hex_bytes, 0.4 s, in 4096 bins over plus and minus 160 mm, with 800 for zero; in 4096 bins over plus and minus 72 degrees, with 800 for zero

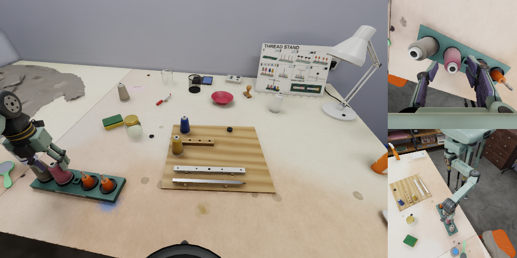R -479 484 347, 0 100 1, 97 0 24, 62. Base. Camera 1347, 0 67 74, 100 0 0

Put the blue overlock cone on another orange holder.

8ECAA558A8008008007C4800800800
